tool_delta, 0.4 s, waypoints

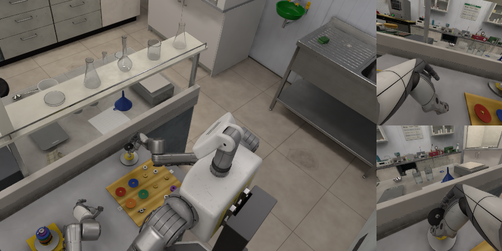R -146 1412 1082, -66 75 -6, -9 0 100, 34, tips 13 14 134, 16 81 135, 7 48 71, -11 45 63. L -283 1425 721, 26 70 66, 93 0 -36, 45, tips 12 -9 134, 16 -93 136, 7 -47 81, -11 -43 72. Camera 1523, 10 74 67, 99 -13 0

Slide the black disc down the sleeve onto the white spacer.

R493500507501502501485t499506500i500495499m500500500r500499501 L500500500501501500499t500500500m500500500r500500500
